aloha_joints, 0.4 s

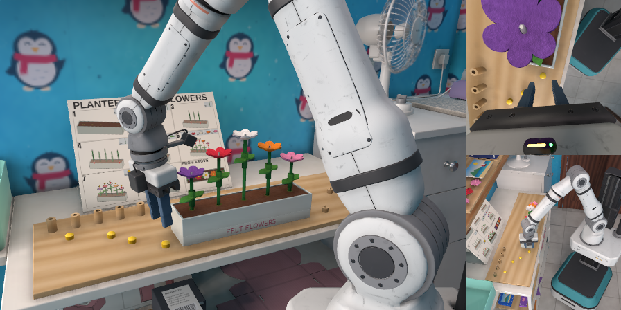R joints 38 22 117 -11 43 111, 396 -296 86, -10 -8 -99, -63 78 0, 34. Torso joints 395. Base. Camera 269 420 454, -2 -95 -31, -100 2 1
[0.659, 0.379, 2.050, -0.190, 0.752, 1.945, 0.31, 0.395, 0.000, 0.000, 0.000]

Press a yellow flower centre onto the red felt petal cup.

[0.679, 0.430, 2.076, -0.219, 0.668, 1.944, 0.31, 0.395, 0.000, 0.000, 0.000]
